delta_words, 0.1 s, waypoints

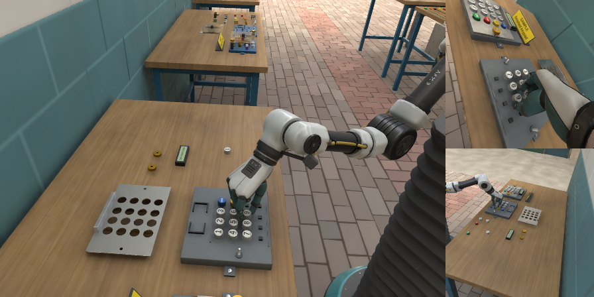R 72 566 538, 0 100 0, -79 0 -61, 7, tips 15 31 124, 15 62 126, 7 45 63, -10 43 56, -22 42 51. Base. Camera 608, 1 58 82, 100 -2 0

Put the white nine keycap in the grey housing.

R down 2 tipaway 0 close 7t500503499i500497499m500500500r500500500l501499501 B500500500
